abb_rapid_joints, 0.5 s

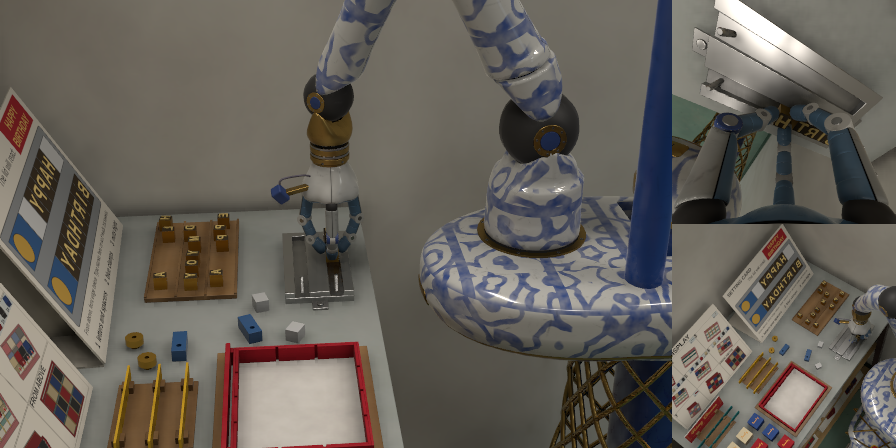R joints -3 21 -23 137 20 25 54, 352 -95 40, 0 1 -100, -4 -100 -1, 17, tips 0 -15 146, 15 8 147, -15 9 146. Torso joints 527. Base. Camera 454 1406 851, -6 -89 -46, -100 8 -2
MoveAbsJ [-3.0,20.6,-23.4,137.3,20.4,25.2,54.4], vmax, fine, tool0;
g_MoveTo 17.1;
Set_thumb [0.0,-14.9,146.0];
Set_index [14.9,8.4,146.6];
Set_middle [-15.2,9.2,146.4];
Set_torso [527.1];
Set_base [0.0,0.0,0.0];

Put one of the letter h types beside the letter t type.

MoveAbsJ [-1.8,22.0,-22.1,137.4,21.9,23.7,53.0], vmax, fine, tool0;
g_MoveTo 2.6;
Set_thumb [0.0,-7.8,142.6];
Set_index [1.9,3.4,140.6];
Set_middle [-2.4,3.7,140.3];
